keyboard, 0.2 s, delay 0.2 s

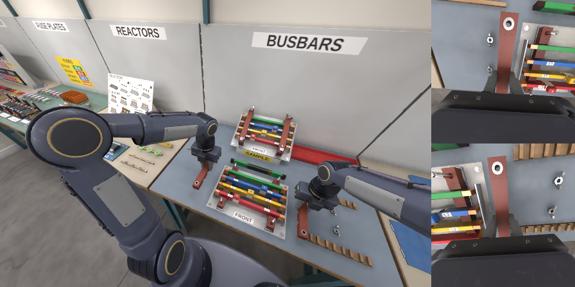R 333 555 229, 0 100 0, 92 0 -39, 26. L -37 506 385, 0 100 0, 92 0 -39, 26. Base. Camera 617, 0 69 72, 100 0 0

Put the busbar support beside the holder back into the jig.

R> a11 r13 w4 x26 L> d14 s5 x26
